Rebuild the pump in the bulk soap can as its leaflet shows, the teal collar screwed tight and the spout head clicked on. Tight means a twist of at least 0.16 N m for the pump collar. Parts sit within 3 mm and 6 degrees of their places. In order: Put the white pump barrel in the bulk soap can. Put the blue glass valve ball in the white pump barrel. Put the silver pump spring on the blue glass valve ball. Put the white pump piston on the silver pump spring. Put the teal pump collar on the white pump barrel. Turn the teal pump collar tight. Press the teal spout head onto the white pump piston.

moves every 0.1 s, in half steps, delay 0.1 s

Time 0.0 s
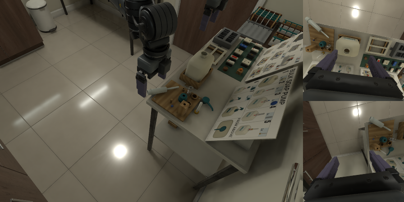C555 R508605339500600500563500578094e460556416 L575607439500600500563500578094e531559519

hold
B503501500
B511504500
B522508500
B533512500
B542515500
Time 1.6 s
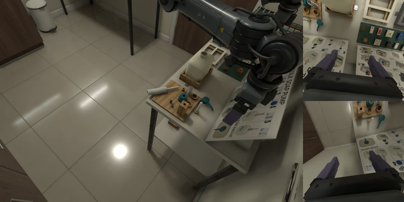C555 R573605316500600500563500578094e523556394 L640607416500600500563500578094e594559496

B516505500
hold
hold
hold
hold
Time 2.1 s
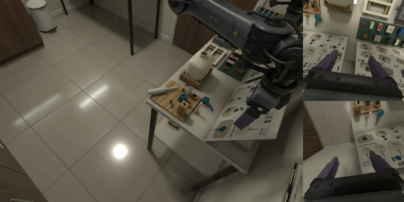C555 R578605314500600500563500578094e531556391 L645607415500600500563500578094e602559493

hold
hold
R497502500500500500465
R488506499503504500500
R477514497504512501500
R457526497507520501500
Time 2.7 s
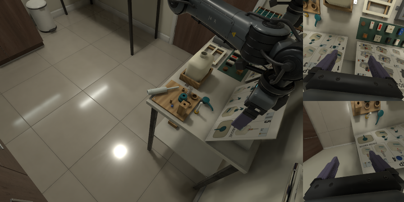C555 R577606314500600502565499576086e531556391 L645607414500600500563500578094e602559494

R438536494510526500500
R430542498511530499500
R428544501513532500500
R427546509513534500500
R427544511513534500500
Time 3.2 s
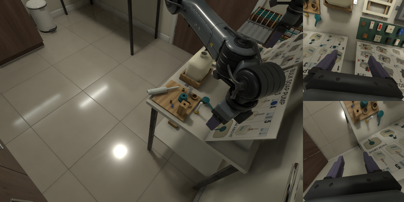C555 R559617314502599512583491555059e528557392 L645607414500600500563500578094e602559494

R429546515513532500500
R432544518513532500500
R433544526513532500500
R435544530513532500500
R437542534514532498500
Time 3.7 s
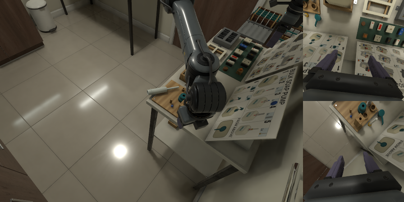C555 R540629319509597523596486525059e526558394 L645607414500600500563500578094e602559494

R441540535514532498500
R443540539513532500500
R447540542513532500500
R448538546514532498500
R452536548514532498500
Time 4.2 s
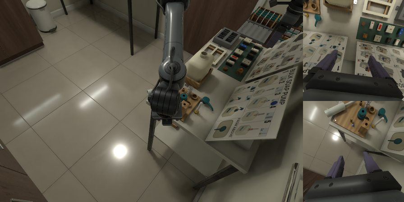C555 R524641330519593531598483492059e524559397 L645607414500600500563500578094e602559494

R455536551514532498500
R459536552515532497500
R462534554515532497500
R465530554514532498500
R470530558514532498500
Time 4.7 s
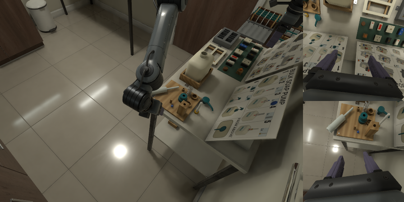C555 R512650345532587536590484459059e522559399 L645607414500600500563500578094e602559494

R473528557512532497500
R475526557512532497500
R478524557514530496500
R484522556514530496500
R487520556514532496500
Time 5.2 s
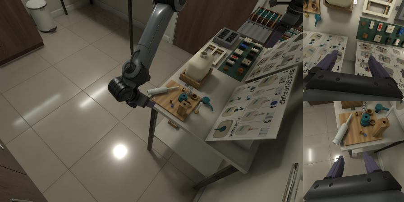C555 R505658361547581535572488432059e521560401 L645607414500600500563500578094e602559494

R489520555514532496500
R492518555511532496500
R495516552511532496500
R499516553512532494500
R500514548512532494500
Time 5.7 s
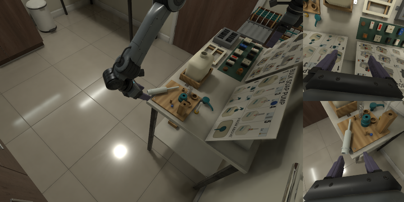C555 R503663376560575527547494412059e520560403 L645607414500600500563500578094e602559494

R499510543511528496500
R501508531508520496500
R502504520505514497500
hold
hold
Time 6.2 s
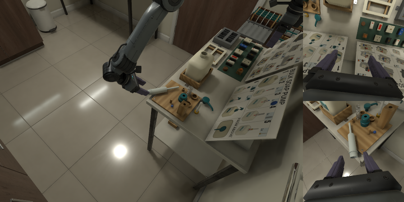C555 R503665385568571519527500404059e518561404 L645607414500600500563500578094e602559494

R500500500
hold
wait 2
R502510501
R508520503
R512530504
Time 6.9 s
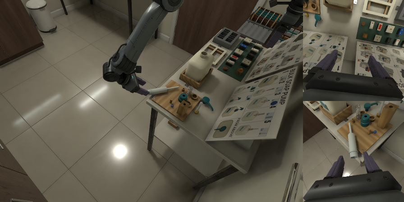C555 R503666385568571519528500404059e518561404 L645607414500600500563500578094e602559494

R513536506
R512532504
R509524502
R506516499
R504510501
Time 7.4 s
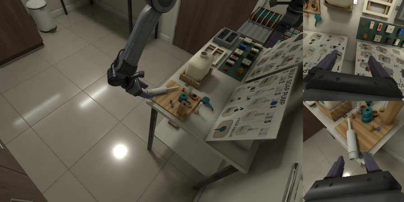C555 R507675386568570519527500404059e511560400 L645607414500600500563500578094e602559494

hold
hold
R500500500500500500466
hold
hold
hold
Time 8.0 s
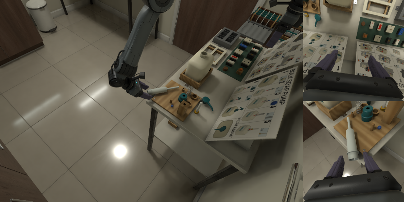C555 R507676386568570519528500404059e509560400 L645607414500600500563500578094e602559494

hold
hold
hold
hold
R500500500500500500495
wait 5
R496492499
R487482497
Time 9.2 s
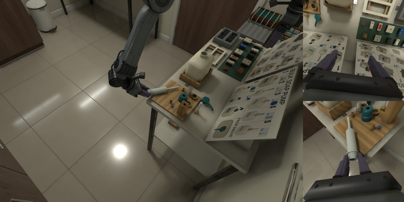C555 R507676386568571519528500404029e509560400 L645607414500600500563500578094e602559494

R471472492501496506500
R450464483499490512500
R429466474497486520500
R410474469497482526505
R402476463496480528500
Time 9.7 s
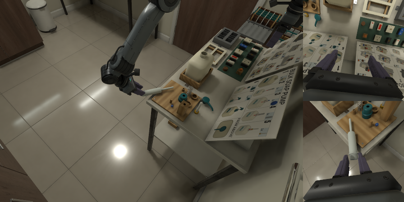C555 R496668383560577522534501406030e515561403 L645607414500600500563500578094e602559494

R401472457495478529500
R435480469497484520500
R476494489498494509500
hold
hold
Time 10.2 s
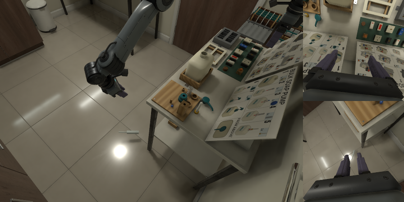C555 R476663375539588527547507412025e510561404 L645607414500600500563500578094e602559494

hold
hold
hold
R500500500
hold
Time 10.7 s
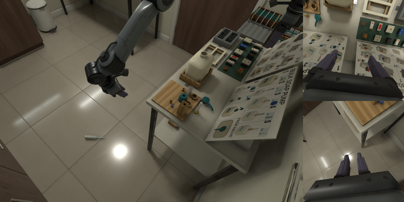C555 R476663375539588527546507412025e510561404 L645607414500600500563500578094e602559494

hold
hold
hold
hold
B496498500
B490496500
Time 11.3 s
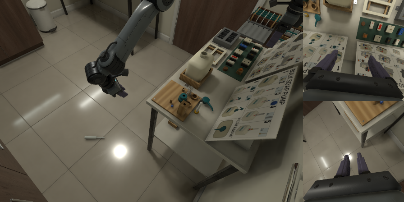C555 R476663375539588527546507412025e510561404 L645607414500600500563500578094e602559494

B483493500
B477489500
B470486500
B464483500
B458481500
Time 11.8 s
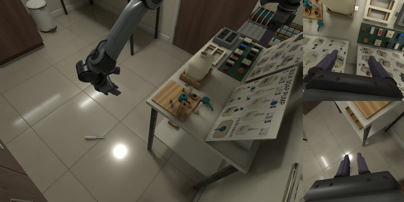C555 R466663377539588527546507412025e499561407 L635607417500600500563500578094e591559496

B453479500
B449477500
B446475500
B442473500
B440472500
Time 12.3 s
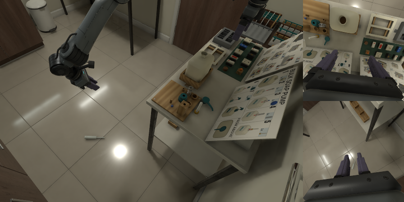C555 R437663385539588527546507412025e471561415 L606607424500600500563500578094e562559504

B438472500
B437472500
B437471500
B437471500
B439472500
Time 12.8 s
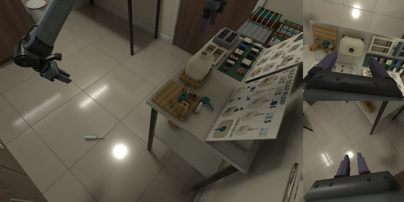C555 R400663394539588527546507412025e434561424 L569607434500600500563500578094e525559513

B441473500
B443474500
B446476500
B451478500
B456480500
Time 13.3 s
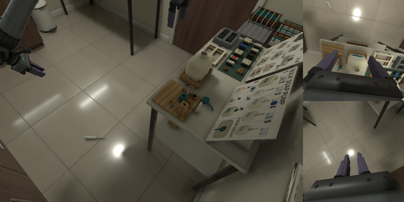C555 R365663403539588527546507412025e399561433 L534607443500600500563500578094e490559522

B461482500
B466484500
B472487500
B479490500
B486494500
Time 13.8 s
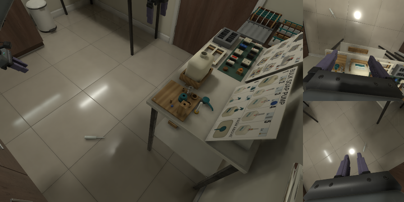C555 R342663409539588527546507412025e377561438 L511607448500600500563500578094e468559528

B493497500
hold
hold
hold
hold
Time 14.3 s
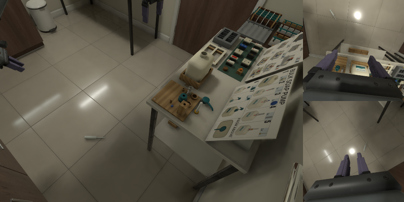C555 R339663410539588527546507412025e373561439 L508607449500600500563500578094e464559529

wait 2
R500502500 L500502500
R500506500e500506500 L500506500e500506500
R500512500e502514501 L500512500e500514500
R500520500e502522501 L500520500e500522500
R500526500e500528500 L500526500e500528500
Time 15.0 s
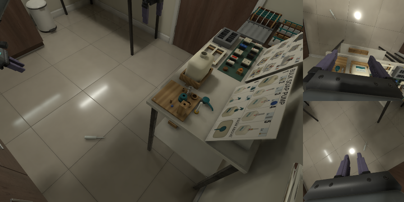C555 R339665410539588527546507412025e373562439 L508608449500600500563500578094e464560529

R500532500e500534500 L500532500e500534500
R500538500e500538500 L500538500e500538500
R500544500e497540498 L500544500e500540500
R500550500e495540493 L500550500e500540500
R500550500e495540493 L500550500e500540500
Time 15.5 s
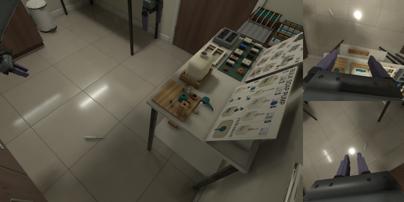C555 R339675410539588527546507412025e372572439 L508618449500600500563500578094e464570529

R500542500e498540499 L500542500e500540500
R500538500e502540501 L500538500e500540500
R500538500e502540501 L500538500e500540500
R500540500e500540500 L500540500e500540500
R500540500e500540500 L500540500e500540500
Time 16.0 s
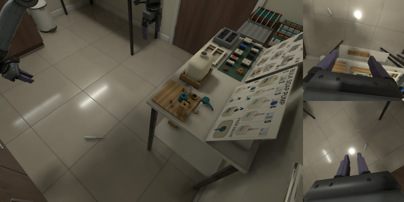C555 R339687410539588527546507412025e372583438 L508631449500600500563500578094e464581529

R498542499e498540499 L500542500e500540500
R498540499e499540502 L500540500e500540500
R500536500e502540504 L500536500e500540500
R500540500e500540500 L500538500e500540500
R501540498e500540500 L500540500e500540500
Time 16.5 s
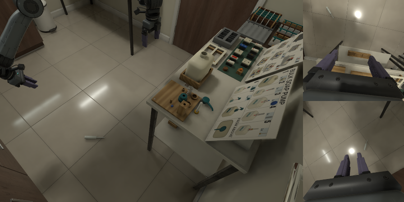C555 R339698410539588527546507412025e372594439 L508642449500600500563500578094e464592529

R500538500e502540501 L500540500e500540500
R500538500e502540501 L500538500e500540500
R500542500e498540499 L500542500e500540500
R500540500e498540499 L500540500e500540500
R500538500e502540501 L500538500e500540500
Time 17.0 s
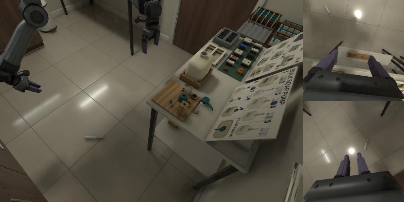C555 R339709410539588527546507412025e372605438 L508653449500600500563500578094e464603529

R500538500e502540501 L500538500e500540500
R500542500e498540499 L500542500e500540500
R500540500e500540500 L500540500e500540500
R500538500e502540501 L500538500e500540500
R500540500e500540500 L500540500e500540500
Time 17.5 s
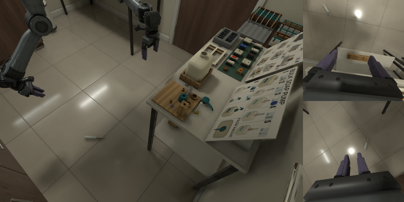C555 R339721410539588527546507412025e372616438 L508664449500600500563500578094e464615529

R500542500e498540499 L500542500e499540502
R500540500e500540500 L500540500e500540500
R500538500e502540501 L499538502e500540500
R500538500e502540501 L500538500e500540500
R500540500e502540501 L500540500e500540500
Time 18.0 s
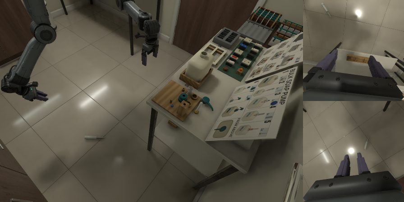C555 R339732410539588527546507412025e372628438 L508675449500600500563500578094e464626529

R500540500e500540500 L500540500e500540500
R500540500e500540500 L500540500e500540500
R500540500e500540500 L500540500e500540500
R500540500e500540500 L500540500e500540500
R500540500e500540500 L500540500e500540500
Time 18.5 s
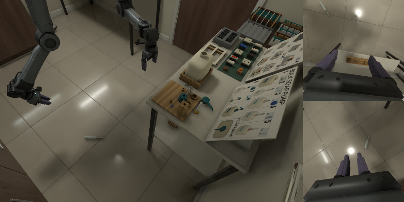C555 R339743410539588527546507412025e372639438 L508687449500600500563500578094e464637529

R500540500e500540500 L500538500e500540500
R500536500e502540501 L500536500e500540500
R500532500e505542507 L500532500e500540500
R500526500e507538508 L500526500e500536500
R500518500e503526502 L500518500e500524500
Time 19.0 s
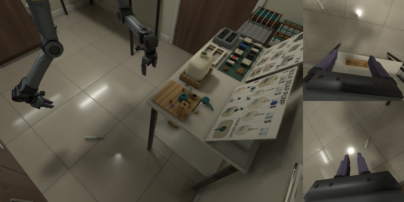C555 R339753410539588527546507412025e372650439 L508697449500600500563500578094e464648529

R502512501e500512500 L500512500e500512500
Re498504499 Le500504500
hold
L500502500
hold
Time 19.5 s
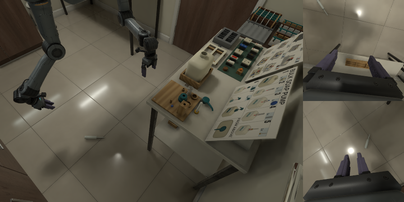C555 R339756410539588527546507412025e373654440 L508700450500600500563500578094e464652529

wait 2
R500504500 L500504500
R500510500e500510500 L500510500e500510500
R500518500e500518503 L500516500e500518500
R500524500e500526503 L500522500e500524500
R500528500e500530500 L500528500e500530500
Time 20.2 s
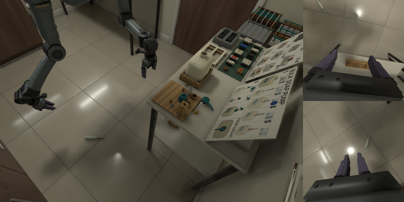C555 R339759410539588527546507412025e373656440 L508702449500600500563500578094e464654529

R500534500e501536498 L500536500e500536500
R500542500e498538499 L500542500e500540500
R500548500e495540496 L500548500e500540500
R500550500e495538493 L500550500e499540502
R498546499e497538495 L500546500e499540502
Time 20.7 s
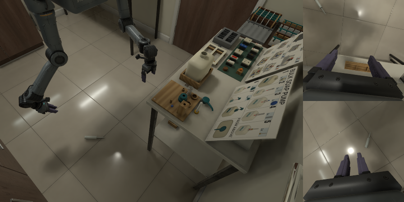C555 R339770410539588527546507412025e372666439 L508714449500600500563500578094e464664529

R498540499e500540500 L500540500e500540500
R500536500e503540502 L500538500e500540500
R502538501e502540501 L502538501e500540500
R500540500e500540500 L502540501e500540500
R500542500e498540499 L500542500e500540500
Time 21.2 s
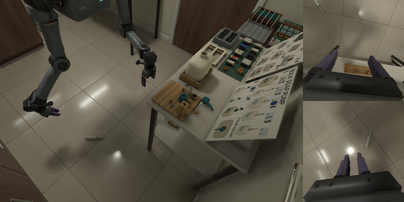C555 R339782410539588527546507412025e372677439 L508726449500600500563500578094e464675529

R500540500e500540500 L498540499e500540500
R500540500e500540500 L500540500e500540500
R500540500e500540500 L500538500e502540501
R500538500e502540501 L500538500e500540500
R500540500e500540500 L500540500e500540500
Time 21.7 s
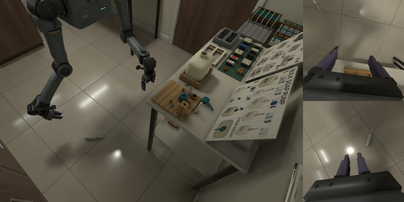C555 R339793410539588527546507412025e372688438 L508737449500600500563500578094e464686529

R500540500e500540500 L499542502e499540502
R498540499e500540500 L499540502e500540500
R500542500e498540499 L500542500e500540500
R500542500e498540499 L501540498e500540500
R500538500e502540501 L500538500e500540500
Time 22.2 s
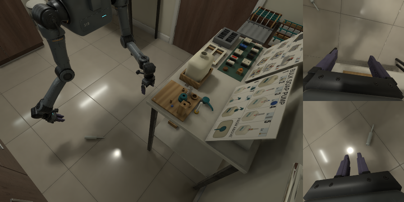C555 R339805410539588527546507412025e372699438 L508748450500600500563500578094e464697529

R500538500e502540501 L500538500e500540500
R500538500e502540501 L500538500e500540500
R500540500e500540500 L500540500e500540500
R500540500e500540500 L500540500e500540500
R500540500e500540500 L500542500e500540500
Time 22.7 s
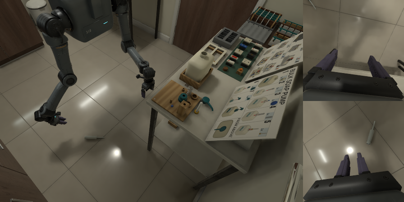C555 R339816410539588527546507412025e372710438 L508759449500600500563500578094e464709529

R500538500e502540501 L500538500e500540500
R500540500e500540500 L500538500e500540500
R500540500e500540500 L500540500e500540500
R500540500e500540500 L500540500e500540500
R500542500e500540500 L500542500e500540500
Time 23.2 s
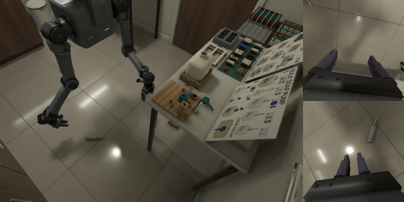C555 R339827410539588527546507412025e372721438 L508770449500600500563500578094e464720529

R500540500e500540500 L500540500e500540500
R500538500e502540501 L500538500e500540500
R500540500e500540500 L500540500e500540500
R500540500e500540500 L500540500e500540500
R500540500e500540500 L500540500e500540500
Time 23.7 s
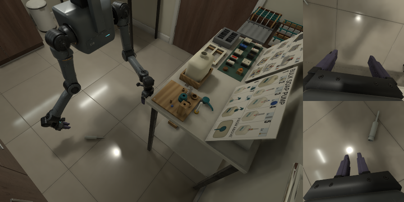C555 R339838410539588527546507412025e372733438 L508782449500600500563500578094e464731529

R500540500e500540500 L500540500e500540500
R500536500e503540502 L500536500e500540500
R500528500e505542507 L500530500e500540500
R500522500e505534507 L500522500e500534500
R500516500e502522504 L500516500e500520500
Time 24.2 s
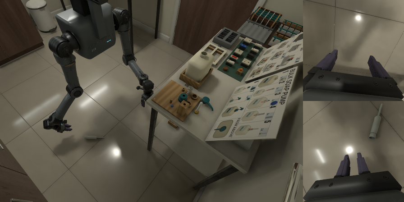C555 R338847410539588527546507412025e372744439 L508791450500600500563500578094e464742529

R500510500e500508500 L500510500e500508500
R500506500
hold
hold
hold
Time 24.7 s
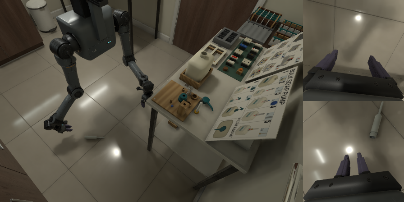C555 R339849410539588527546507412025e373747439 L508793449500600500563500578094e464745529

R511502496499504502534
R525506491499512502500
R545514482496520502500
R558522475493526505500
R568530472493532505500
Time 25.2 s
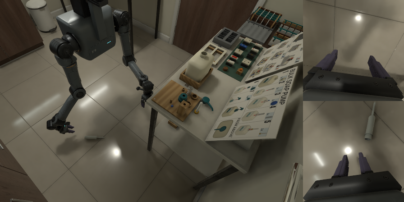C555 R345851407541589520536505407040e377747439 L507793450500600500563500578094e464745529

R568534472493532505500
R562536473495532506500
R554536477495530506500
R538530481496522505500
R521520489498514503500
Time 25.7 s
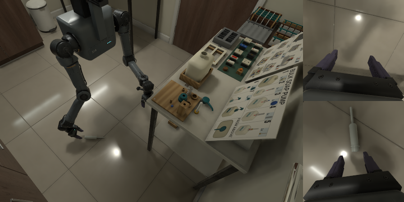C555 R363861400540592504507501400059e390744432 L508793450500600500563500578094e464745529

R509510495
hold
hold
hold
hold
R502510501
